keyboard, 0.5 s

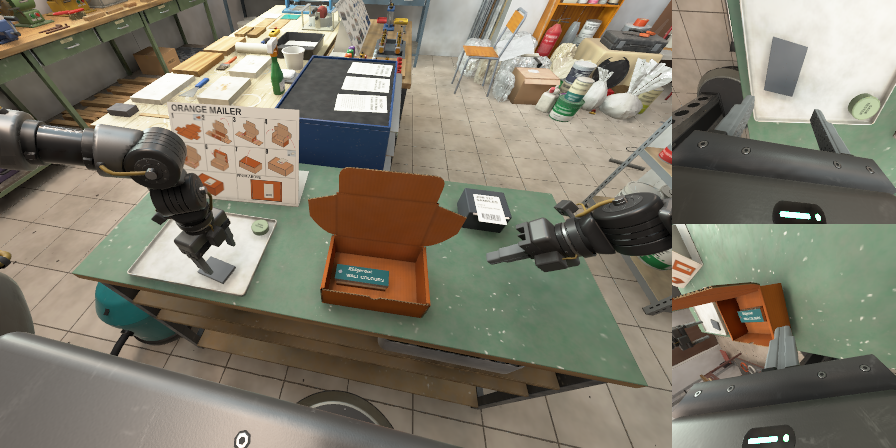R 336 463 295, -53 81 23, 81 57 -13, 0. L -292 543 353, 1 100 0, 37 0 93, 79. Base. Head 12 50. Camera 633, 0 77 64, 100 0 0

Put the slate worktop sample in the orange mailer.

L> a22 f20 w1
